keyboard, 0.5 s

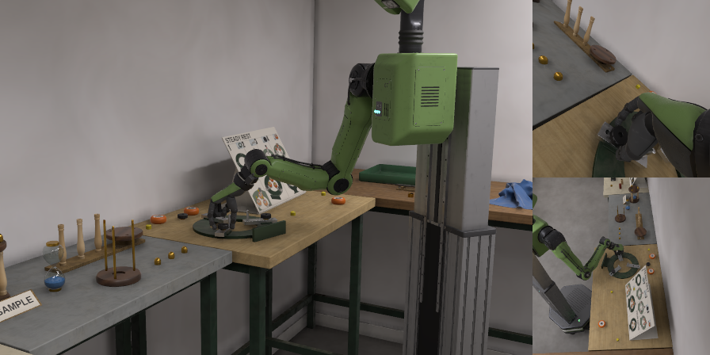R -129 500 1875, 0 100 0, -97 0 24, 19, tips 3 23 125, 26 71 125, 7 44 69, -10 41 62. Base. Camera 537, 0 18 98, 100 -1 0

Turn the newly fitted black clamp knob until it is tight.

> x19 thumb 14 15 0 index -8 -17 -4
